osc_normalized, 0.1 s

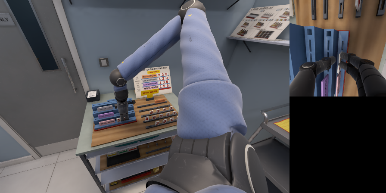R 611 -454 943, 27 -18 -95, -78 53 -33, 11, tips 0 -17 176, 15 16 178, -15 16 178. Base. Head -51 33. Camera 110 -77 1516, 52 -65 -55, -78 -62 0

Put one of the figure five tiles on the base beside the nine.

[0.003, -0.002, 0.005, 0.000, 0.000, 0.000, 0.86, 0.000, 0.000, 0.000, 0.000, 0.000, 0.000, 0.000, 0.000, 0.000, 0.000, 0.000, 0.000, 0.000, 0.000]
